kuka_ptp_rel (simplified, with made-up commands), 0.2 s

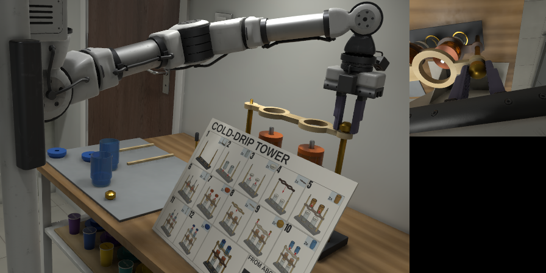R joints 7 102 82 64 83 102 111, 722 -402 300, 0 0 -100, -7 -100 0, 27. Torso joints 682. Base. Camera -218 -710 548, 77 56 -30, 60 -79 8

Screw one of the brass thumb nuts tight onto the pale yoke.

PTP_REL {A1 0.20, A2 -0.16, A3 -0.23, A4 -0.39, A5 0.20, A6 0.32, A7 12.88}
GRIP(19.1)
